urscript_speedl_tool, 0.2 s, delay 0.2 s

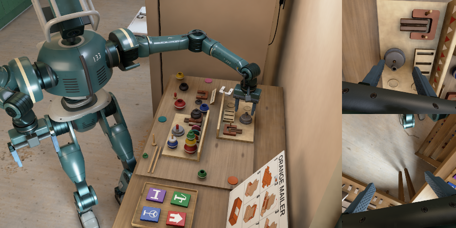R -449 827 775, 0 100 0, 85 0 53, 110. L 312 1004 1196, 0 100 2, -92 -1 40, 62. Base. Camera 1088, -1 65 76, 100 2 0

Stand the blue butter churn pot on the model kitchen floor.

speedl(in_tool([0.000, 0.000, 0.000, 0.00, 0.00, 0.00]), a=5) # right
rq_move(0) # right
speedl(in_tool([-0.039, 0.247, -0.026, 0.02, 0.04, -0.96]), a=5) # left
rq_move(112) # left
set_base([0.000, 0.000, 0.00])
